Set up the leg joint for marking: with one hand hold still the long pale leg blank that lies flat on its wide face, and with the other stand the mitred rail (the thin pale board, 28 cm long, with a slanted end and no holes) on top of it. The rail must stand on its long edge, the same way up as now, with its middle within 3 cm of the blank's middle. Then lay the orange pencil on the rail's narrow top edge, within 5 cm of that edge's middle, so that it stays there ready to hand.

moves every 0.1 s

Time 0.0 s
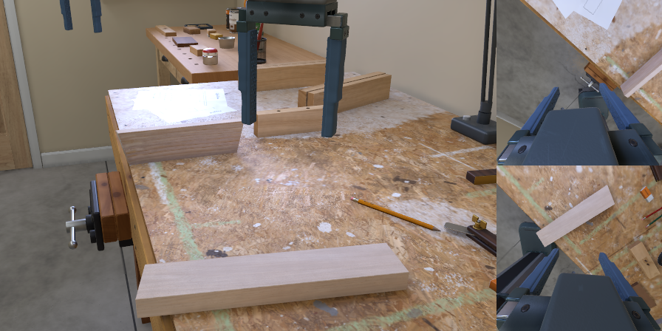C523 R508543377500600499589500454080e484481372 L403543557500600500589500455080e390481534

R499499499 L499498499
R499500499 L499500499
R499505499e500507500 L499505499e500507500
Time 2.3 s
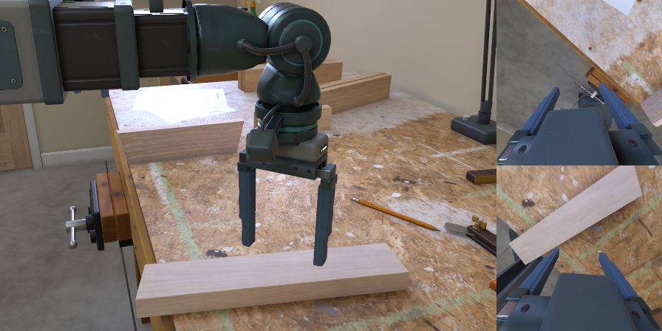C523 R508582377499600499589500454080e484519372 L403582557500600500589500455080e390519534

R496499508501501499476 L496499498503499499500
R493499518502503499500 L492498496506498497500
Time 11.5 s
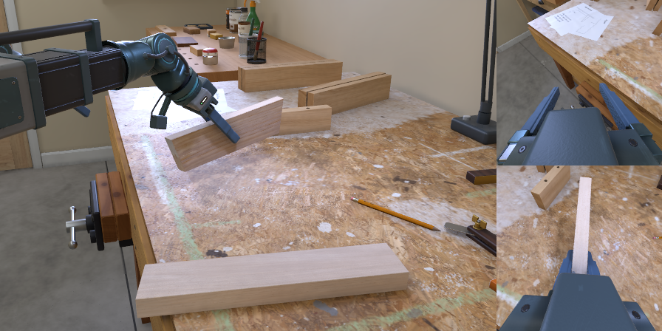C523 R493587489552574543563500423021e447540442 L404582519531566569591501459080e368540456

R532490461504484495500 L546501462499511500500
R522490455503484496500 L545501462498511500500
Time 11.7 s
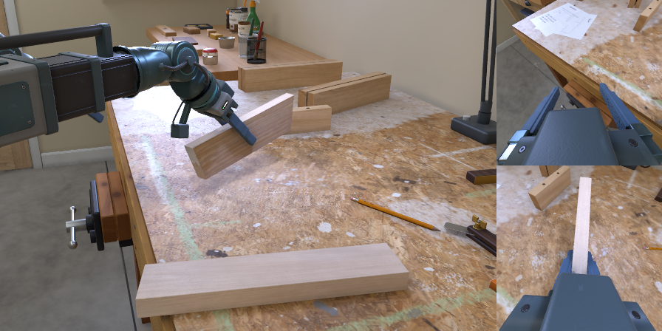C523 R500585481548571551572501431021e454540430 L414582511536567566588501452080e373540452

R513491450503484496500 L544501462498511500500
R506491446503484496500 L544501462499511500500
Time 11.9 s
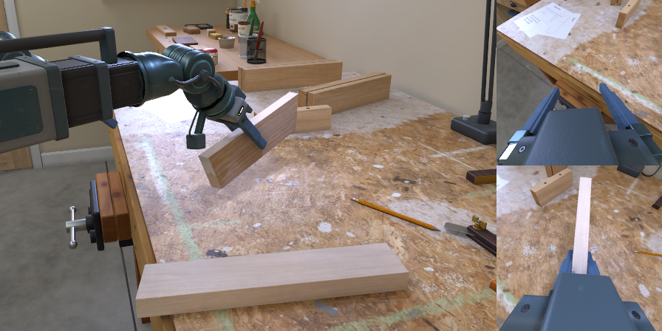C523 R503584471543569558580500440021e458540417 L424583503541568562583500445080e379540447

R503492445503484497500 L544501462499511501500
R502492445503484498500 L545500462499511501500
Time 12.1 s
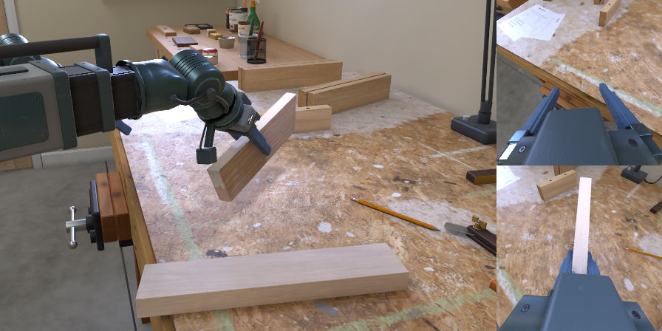C523 R504582459537567565587500450021e461540404 L433583495545568558579501439080e385540443

R502492445503484498500 L544500461499511500500
R502492445503484498500 L539501459498511500500
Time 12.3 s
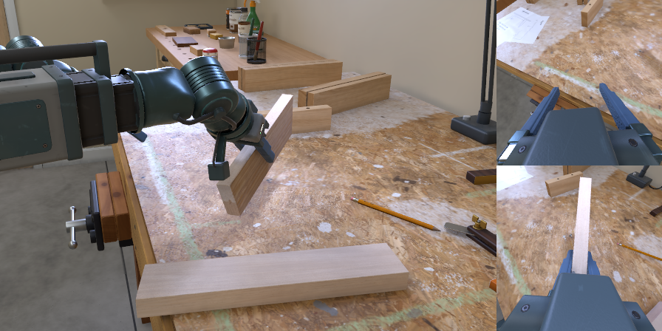C523 R505581447529565570592500461021e464540392 L443584487549569554574501433080e391540439

R501494444502483498500 L533501455498511501500
R501496445501483499500 L526500450499511501500
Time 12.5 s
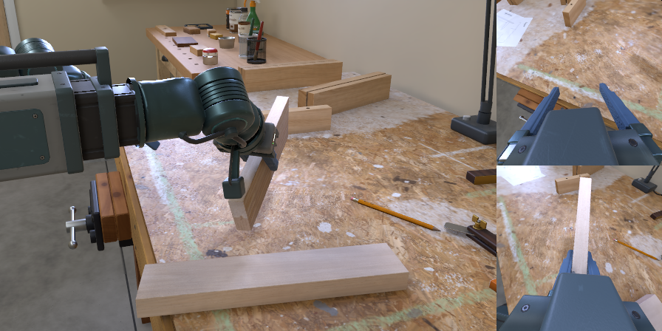C523 R505580436521563575596500473021e468540380 L451584477552570549568501427080e395540434

R501498444500483500500 L521500446499511501500
R501499444499483500500 L517501445499511501500
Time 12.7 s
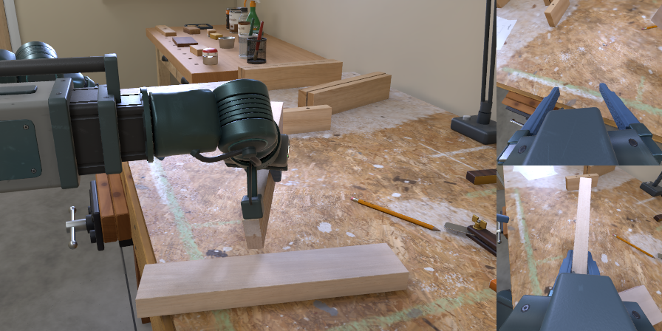C523 R505580424512562577599500485021e474540370 L455584465555570545562501422080e397540427

R501499444499483500500 L517501445499511501500
R501499447499484500500 L516500445499511500500
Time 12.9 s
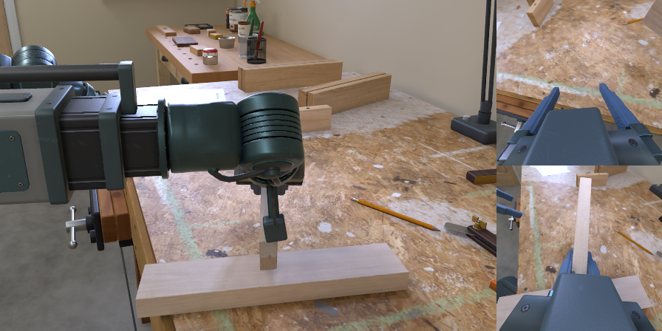C523 R506580412502562578600499498021e479540361 L459585454558571540556501417080e398540420

R501499451499486500500 L516501443498511500500
R500499463499489500500 L516501443498512501500
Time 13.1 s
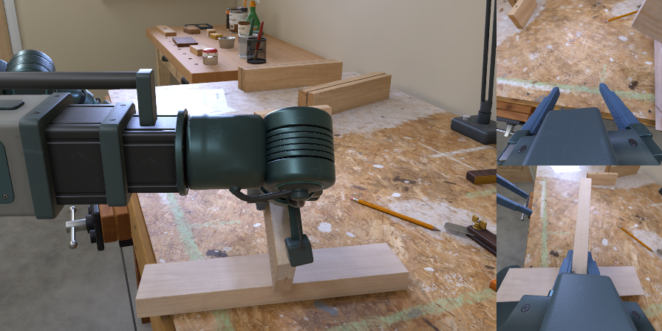C523 R506580403496562578600499506021e485540352 L462585444560571536551501414080e400540413

R499500477499493500500 L517501445499512501500
R499500490 L516501444499511501500
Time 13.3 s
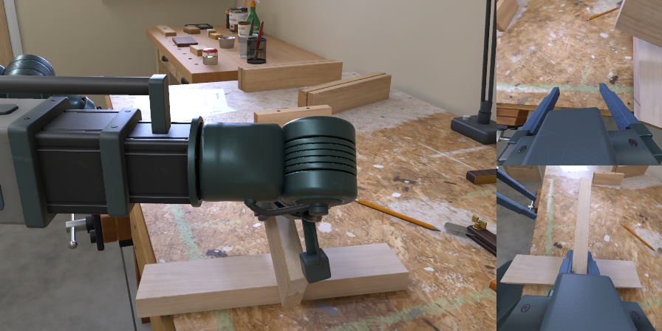C523 R506580395490562578599499514021e488540348 L467586429563572529541501409080e402540407

R499499497499499501500 L516501444499511501500
L516501444499511501500
